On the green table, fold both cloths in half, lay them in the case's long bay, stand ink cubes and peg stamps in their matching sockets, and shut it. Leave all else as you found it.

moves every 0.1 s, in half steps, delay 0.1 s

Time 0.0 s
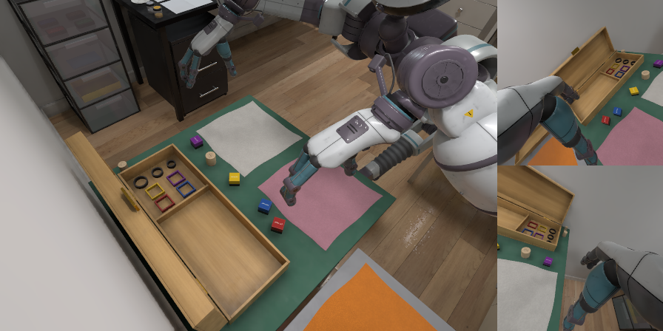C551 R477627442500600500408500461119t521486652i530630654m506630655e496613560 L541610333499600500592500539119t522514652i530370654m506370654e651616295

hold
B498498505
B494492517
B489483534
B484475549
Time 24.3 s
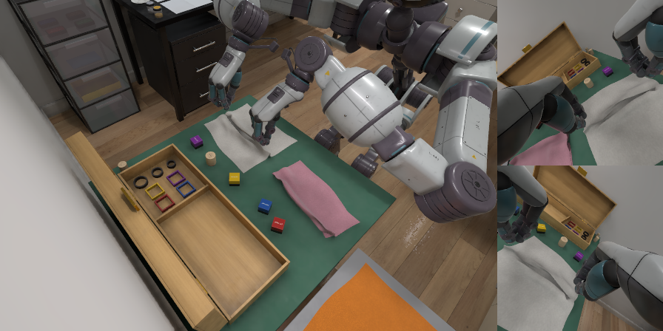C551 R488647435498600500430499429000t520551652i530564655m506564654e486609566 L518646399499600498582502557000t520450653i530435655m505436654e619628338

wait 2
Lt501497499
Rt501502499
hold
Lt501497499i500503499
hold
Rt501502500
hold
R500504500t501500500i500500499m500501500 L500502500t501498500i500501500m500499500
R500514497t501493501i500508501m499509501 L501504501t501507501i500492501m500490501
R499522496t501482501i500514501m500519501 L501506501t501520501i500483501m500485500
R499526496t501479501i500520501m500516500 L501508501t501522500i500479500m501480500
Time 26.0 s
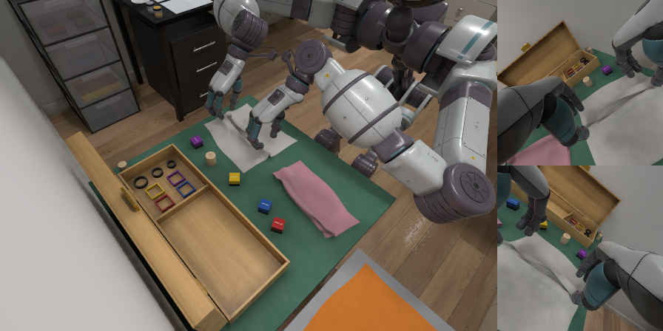C551 R488653434498600500430499429037t521529654i530587655m506586655e486611566 L519648399499600498582502557041t521473653i530411655m506412654e620629338

R499526499 L500508503
R499524499 L500508503
R500524500 L501508501
R500522500 L501508501
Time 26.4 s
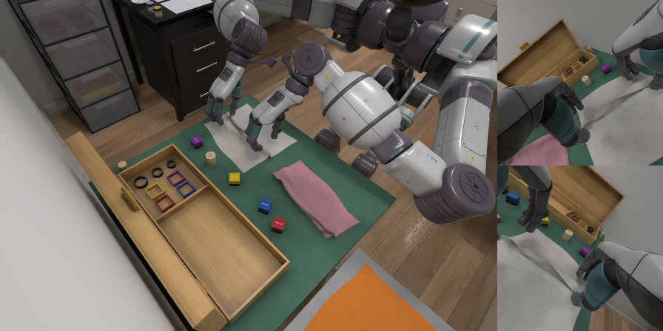C551 R487658433498600501430499429039t521528654i530588655m506588655e486612566 L519650400499600498582502557046t521475653i530409655m506409654e620630338

R500518500 L501506501
R500510500 L501504501
hold
Ri500500499
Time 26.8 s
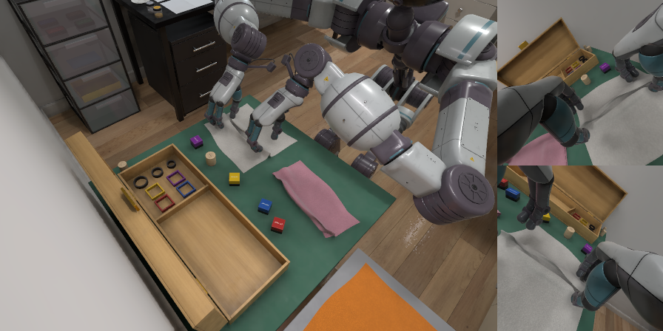C551 R487662433498600500430499429039t521528654i530588655m506588655e486613566 L519651400499600498582502557046t521475653i530409655m506409654e620631338

Rt501501499
Rt501500499i500501499m500501499
R499502499t501495499i500504500m500504499
Rt501491500i500508501m500508500
Rt501486500i500510500m500510500
R499500499t500483500i500514500m500511500
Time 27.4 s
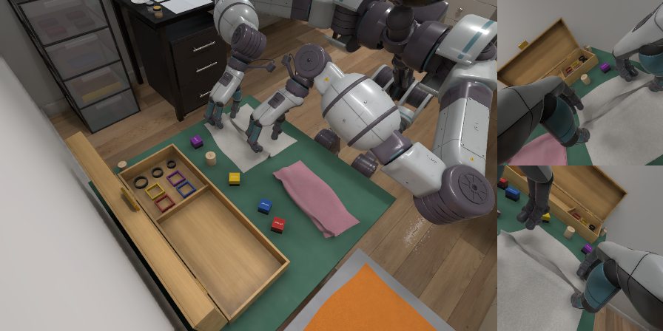C551 R487662433498600501430499429046t522525652i530590654m506591654e486613566 L519651400499600498582502557046t521475653i530409655m506409654e620631338

Rt500485500i500517500m500511500
Rt500489500m500510500
R499500499t500496500i500506500
Rt500500501i499500500
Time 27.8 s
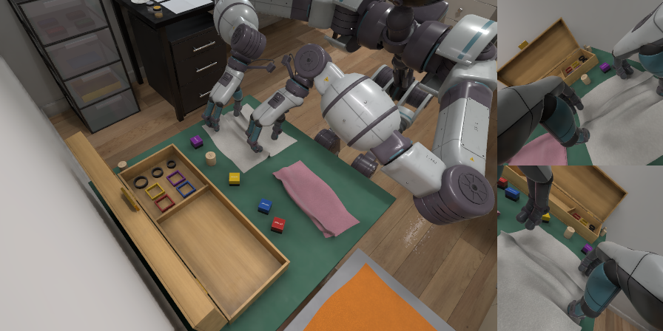C551 R487662433498600500430499429079t522507653i530608655m506605654e486613565 L519651400499600498582502557046t521475653i530409655m506409654e620631338

R499500499i500499500
hold
Rt500502500
R499502499
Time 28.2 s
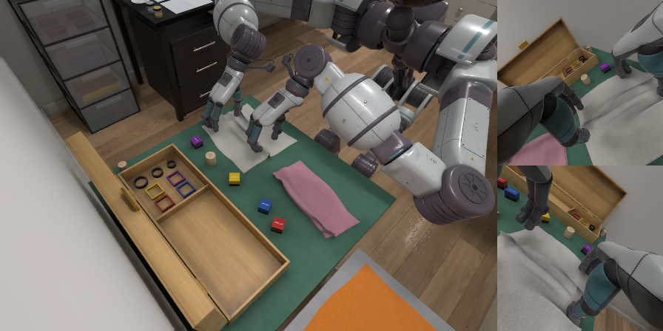C551 R487662433498600500430499429082t522506654i530609655m506608654e485613565 L519651400499600498582502557046t521475653i530409655m506409654e620631338

Rt499502500
Rt499502500
Rt499503500
hold
R497502500t500499500i500503500m500504500
R494504497503500497500t500494500i500507500m500507500
R493506496506500495500t500489500i500510500m500510500
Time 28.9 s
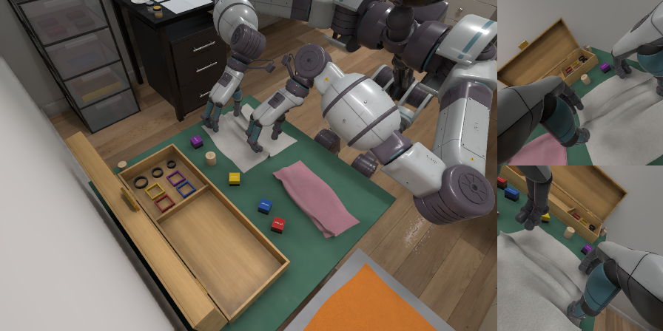C551 R487662433498600501430499429082t521507653i530609655m506609654e485613565 L519651400499600498582502557046t521475653i530409655m506409654e620631338

R495506494t500486499i500512499m500514500
R493508493t500492500i500512499m500514500
R492508494i500509499m500513500
R492508494i500502500m501513500
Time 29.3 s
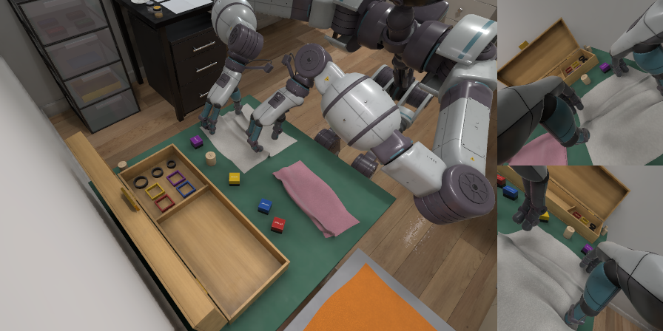C551 R486662432500600503429502429105t521493653i530622654m506616654e485613563 L519651400499600498582502557046t521475653i530409655m506409654e620631338

R492508494i500498501m501513500
R492508494m500512500
R493508496m500511500
R494508497i500499500
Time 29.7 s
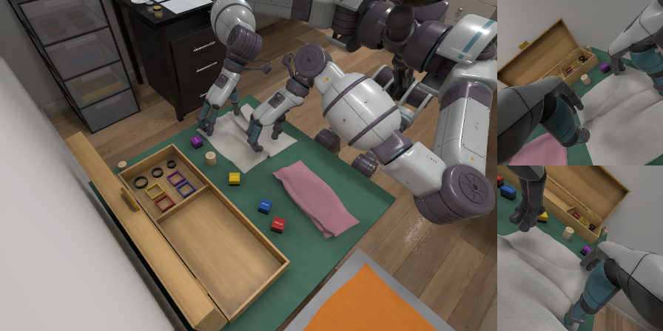C551 R485662431499600502429501429109t521493653i530623655m506622654e484614562 L519651400499600498582502557046t521475653i530409655m506409654e620631338

hold
R497508497m500507500
hold
Rm500506500
hold
Rm500505500
hold
Rm500504500 Lt500497500i500501500m500501500
R499500499t500504500i500496500m500497500 Lt500496500
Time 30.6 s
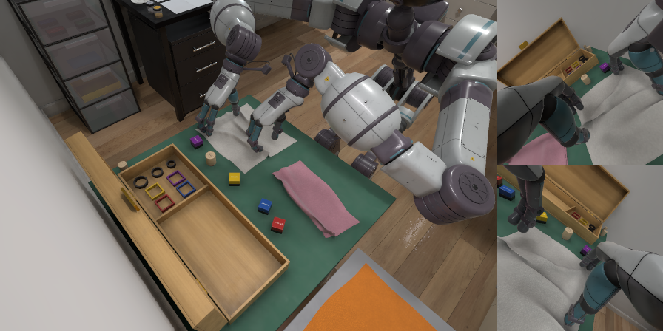C551 R484662431499600502429501429110t521493653i530622655m506624654e484614562 L519651400499600498582502557046t521475653i530409655m506409654e620631338

R499488499t500507500i500493500m500493500 L499504499t501490498i499505499m500503499
R500482500500500497500t500510500i500490500m500489500 L499506499t500498500i500502500m500502500
R504480504t500510500i500490500m500488500 L499506501t500495500i500503500
R508486509499500501500t500510500i500489500m500489500 L500506503t500504501i500499501m500499501
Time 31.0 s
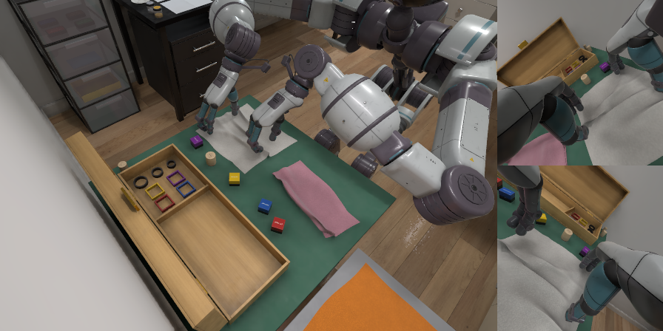C551 R484660430500600503429502429096t521500654i530615655m506618654e484613562 L519652400499600498582502557036t522468652i530412654m506411654e620631338

R510490510497500503500t500510500i500489500m500489500 L499510501i499500500m500501500
R510496510497500503500t500510500i500490500m500489500e505490514 L497512500t500503500i499500500m500501500
R510498510497500503500t500509500i500496500m500495500e505494514 L497510500i500501500
R511498509t500502500i500496500m500495500 L499510501i501500500
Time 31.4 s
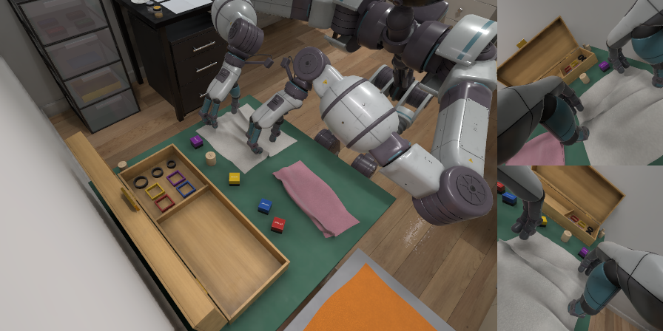C551 R486658432499600501429500429070t521512654i530601655m506604654e485612564 L519654400499600498582502557039t522472653i529412655m506412655e620633338

R510502510t500502500i500498500m500497500 L499512501
R508502509t500499500m500499500 L497512500
R508502509t500511499i500493499m500497499 L497512500
R508504509t500501500i500500499m500499500 L497512500
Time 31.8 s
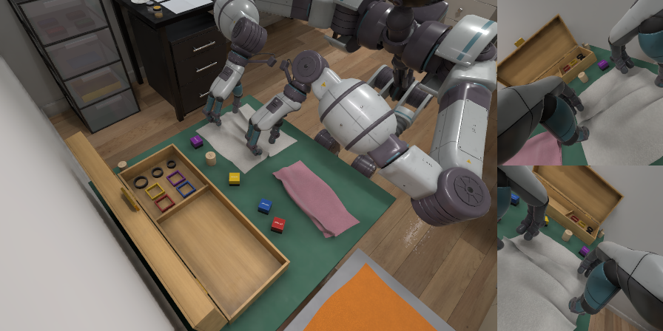C551 R488658434498600500429498429062t521516654i530598655m506599655e486612566 L518656400499600498582502557039t522471653i530412655m506412654e620634338

R505508506i500502500 L499514501
R503512503t500497500i500504501 L500516500
R501514501t500499500 L500518500
R500516500 L500516500
